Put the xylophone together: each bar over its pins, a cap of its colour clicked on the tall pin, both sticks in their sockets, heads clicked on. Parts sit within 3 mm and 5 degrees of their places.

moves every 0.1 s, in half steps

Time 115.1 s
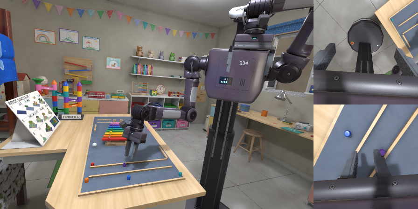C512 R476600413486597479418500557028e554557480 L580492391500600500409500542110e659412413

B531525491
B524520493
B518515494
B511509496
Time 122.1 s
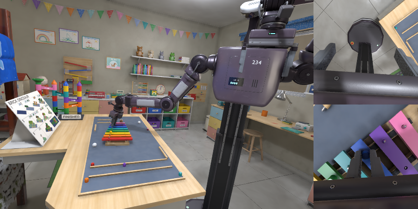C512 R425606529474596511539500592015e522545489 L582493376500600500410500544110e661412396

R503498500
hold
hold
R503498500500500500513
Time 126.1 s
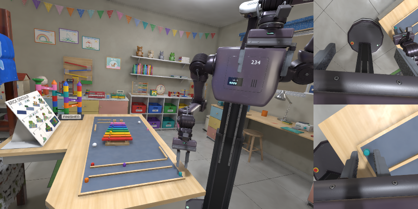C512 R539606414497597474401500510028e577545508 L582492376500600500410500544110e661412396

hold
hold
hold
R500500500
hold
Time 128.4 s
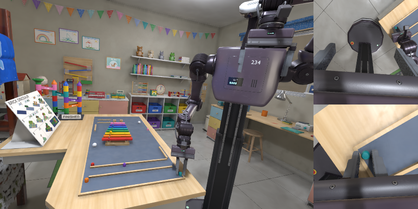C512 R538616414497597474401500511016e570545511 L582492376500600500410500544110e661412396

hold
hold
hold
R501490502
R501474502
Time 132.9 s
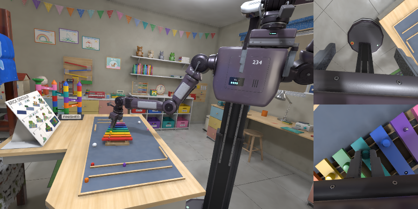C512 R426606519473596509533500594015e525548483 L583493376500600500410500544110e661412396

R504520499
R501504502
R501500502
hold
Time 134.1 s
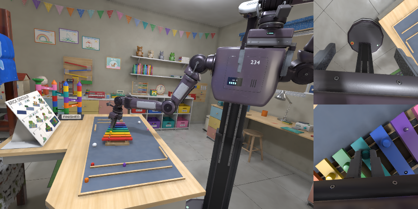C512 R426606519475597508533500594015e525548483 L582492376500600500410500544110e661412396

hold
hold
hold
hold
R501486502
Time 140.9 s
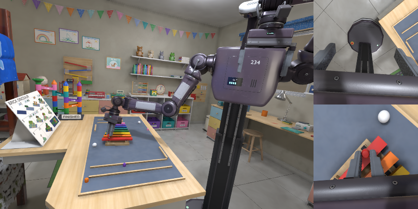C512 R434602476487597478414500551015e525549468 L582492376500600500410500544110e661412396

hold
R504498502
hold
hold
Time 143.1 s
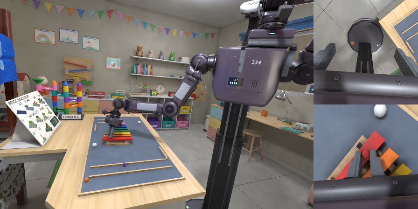C512 R434606478485596478415499553015e526550471 L582493376500600500410500544110e661412396

R503496500
hold
hold
hold
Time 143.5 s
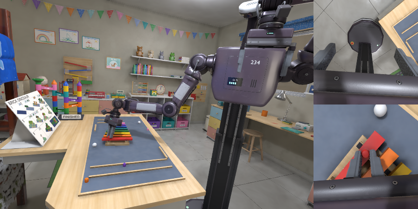C512 R434606478486597478415500553015e526550471 L582492376500600500410500544110e661412396

R503496500499500498515
hold
R503496500500500500500
hold
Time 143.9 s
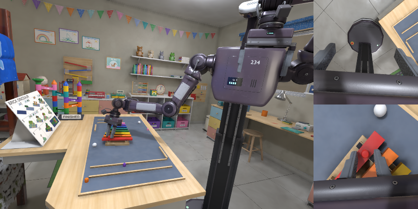C512 R433606478486597478415500553030e525549470 L582492376500600500410500544110e661412396

R503496500
R503484500
R502470496
R503464470
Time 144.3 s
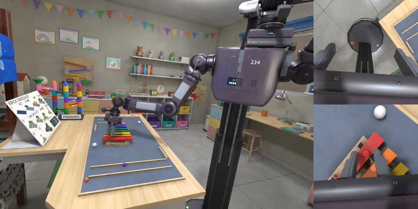C512 R433602477486597478415500553030e525549469 L582492376500600500410500544110e661412396

R506468441500498500500
R505484411
R504500392500496500500
R503508385500496500500
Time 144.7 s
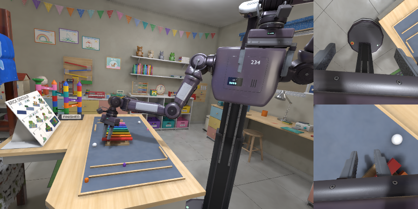C512 R434600456487597478414500551030e528550462 L582492376500600500410500544110e661412396

R503510385500496500500
R506510385498496501500
R506508385498496501500
R503508385498496501500
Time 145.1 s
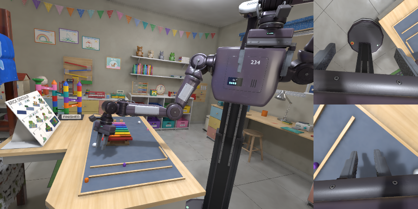C512 R435602430488597478413500548030e529550460 L582492376500600500410500544110e661412396

R503508385498496501500
R505510386500496500500
R505510386500496500500
R503508395498496501500
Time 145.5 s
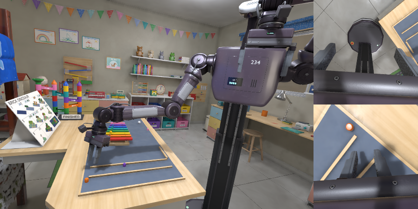C512 R435605404489597478411500546030e523546455 L582492376500600500410500544110e661412396

R505506406
R504502432498498501500
R504500459
R504498482
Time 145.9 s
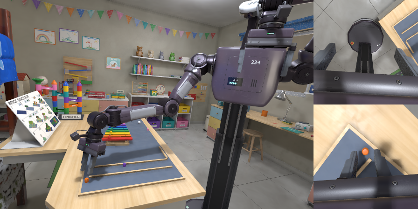C512 R435606391488597477411500545030e519542449 L582492376500600500410500544110e661412396

hold
hold
hold
R504508502
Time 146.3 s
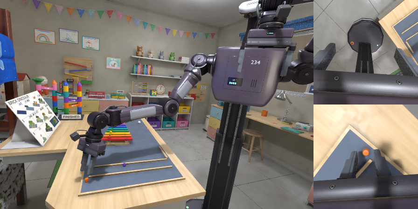C512 R435607391488597477411500545030e519541449 L582492376500600500410500544110e661412396

R504518502
R504530502
R502536503
R504532505500500500500
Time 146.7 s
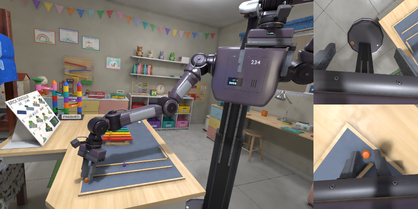C512 R436614391489597477411500545030e518541449 L582492376500600500410500544110e661412396

R502520503
R503508500
hold
hold
R504498502500500500470
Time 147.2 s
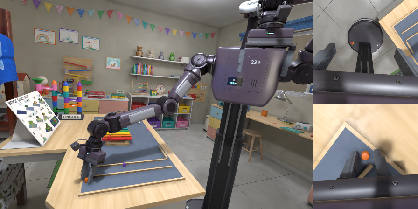C512 R435616391489597477411500545030e517540449 L582492376500600500410500544110e661412396

hold
hold
hold
hold
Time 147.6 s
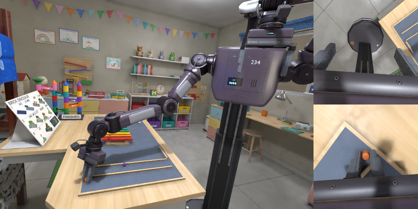C512 R435617391489597477411500545015e517540449 L582492376500600500410500544110e661412396

hold
R503494500
R503478500
R505460504500502500500
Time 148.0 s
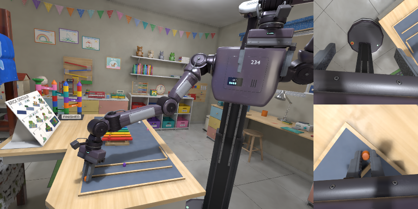C512 R435614391489597477411500545015e517540449 L582492376500600500410500544110e661412396

R503438520500512500500
R499424546500526500500
R500440583500538500500
R498466617500544500500
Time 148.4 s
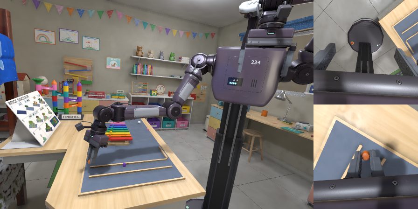C512 R435601405484597480423500563015e524546453 L582492376500600500410500544110e661412396

R496486631500546500500
R495496634500546500500
R495500634500546500500
R497500632502546499500
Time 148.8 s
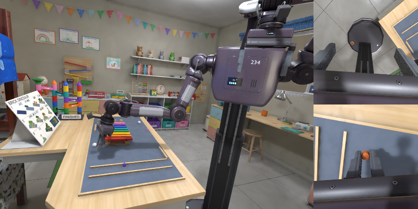C512 R433600434478596486449501586015e533552462 L582492376500600500410500544110e661412396

R498498634502546499500
R498498634500546500500
R498498634500546500500
R497498632501546502500
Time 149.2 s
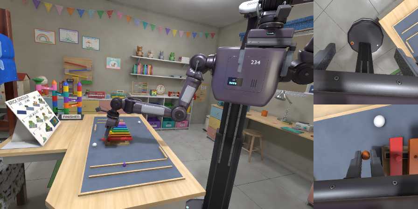C512 R432600464475597495482501598015e536554469 L582492376500600500410500544110e661412396

R496500628501544502500
R498502617502540499500
R499504586502530499500
R501506552500520500500
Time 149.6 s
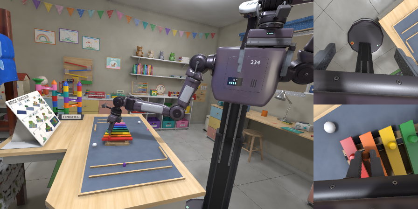C512 R431601486475597502509501600015e536553474 L582492376500600500410500544110e661412396

R501504524
hold
hold
hold
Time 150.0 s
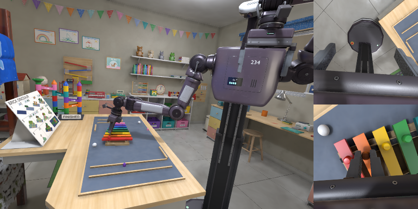C512 R431602488475597502511501599015e535553475 L582492376500600500410500544110e661412396

R504504499501500502500
R506512501
R506518501
R503520500
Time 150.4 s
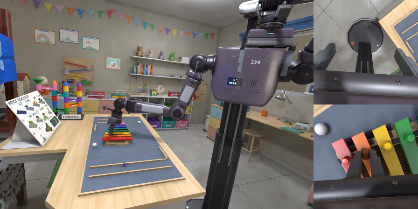C512 R432605488474596503511500599015e536554476 L582492376500600500410500544110e661412396

R503522500
R509524498
R510524500
R512528499
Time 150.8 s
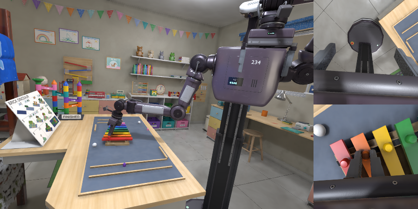C512 R431607488472596503511500599015e537554476 L583492376500600500410500544110e661412396

R512530499
R512526499
R509512498
R507498500
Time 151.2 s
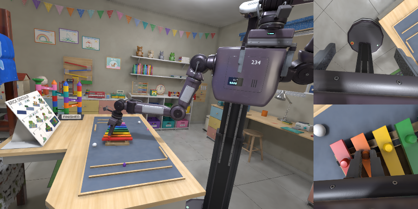C512 R431607488473596503511500599015e537554476 L582493376500600500410500544110e661412396

R504496499
R504494499
hold
hold
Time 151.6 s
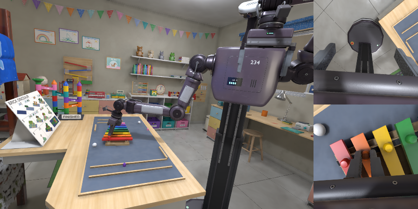C512 R431607488474596503511500599014e536554476 L582492376500600500410500544110e661412396

hold
R503498500
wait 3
R503498500500500500516
hold
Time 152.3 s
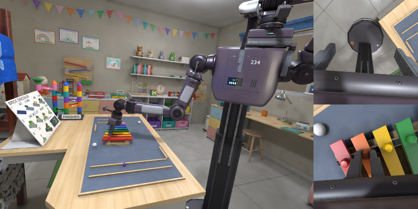C512 R432607488474596502511501599014e536554475 L582492376500600500410500544110e661412396

hold
hold
hold
hold
R501496502
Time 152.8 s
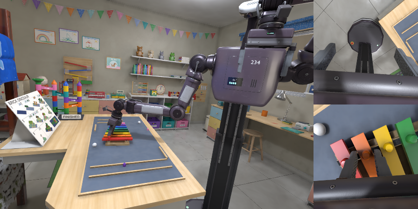C512 R432607487474596503511500599030e536554475 L582492376500600500410500544110e661412396

R503484500
R504468499
R518462477501510502500
R530466447502524506500
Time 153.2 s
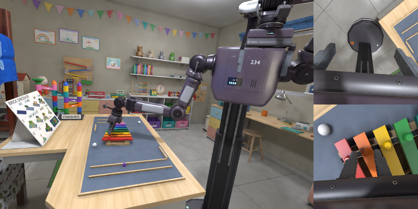C512 R433601486473596504514500599030e538554475 L582492376500600500410500544110e661412396

R544482422503536510500
R552498406504542512500
R557508400504546512500
R559512398505546514500
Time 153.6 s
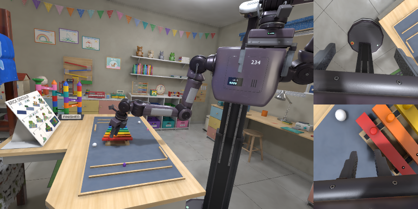C512 R443600466468593516544500590030e546555485 L582492376500600500410500544110e661412396

R560514397507546512500
R560514397507546510500
R561512399507546510500
R561510399509546508500
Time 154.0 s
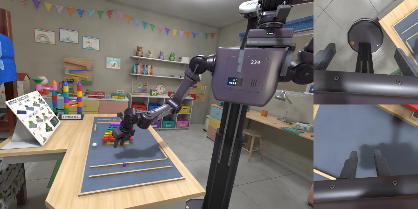C512 R456603443469589533572500569030e529548492 L582492376500600500410500544110e661412396

R561508404510544507500
R555506411510542507500
R541502432506532505500
R526498455504520502500
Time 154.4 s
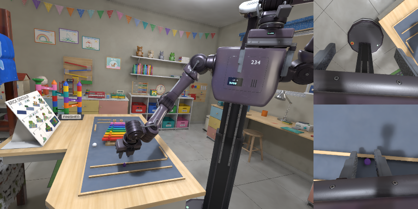C512 R468606425476584548590500544030e517544475 L582492376500600500410500544110e661412396

R513498478503510500500
hold
R503498500
hold
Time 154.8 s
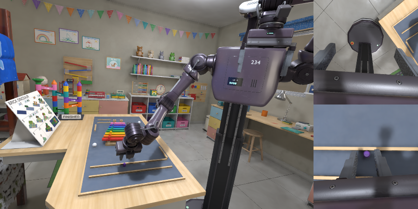C512 R469606422478583550592500540030e516544471 L582492376500600500410500544110e661412396

hold
R503504500
R503516500
R502528503
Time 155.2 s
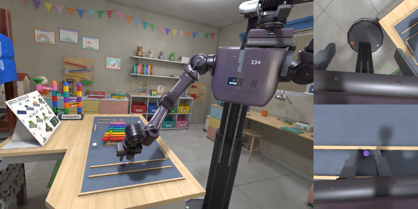C512 R469608422478584550592500540030e517545471 L582492376500600500410500544110e661412396

R502536503498500501500
R504534502
R504526502
R503512500
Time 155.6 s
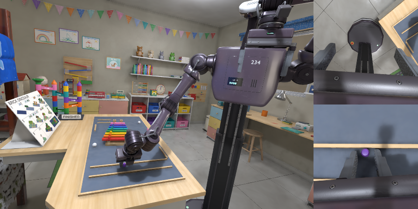C512 R469615422478584550592500540030e521547468 L582492376500600500410500544110e661412396

R503502500
hold
hold
R503498500500500500470
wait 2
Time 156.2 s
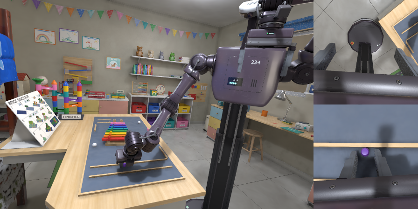C512 R470616422478584550592500540024e522547468 L582492376500600500410500544110e661412396

hold
hold
hold
R501492502
R501478502
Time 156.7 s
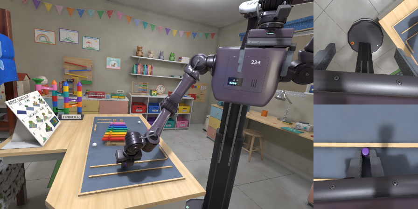C512 R469615422478584550592500540014e521547468 L582492376500600500410500544110e661412396

R499458506498498501500
R494436519498494504500
R484428542498490504500
R474446575502486499500
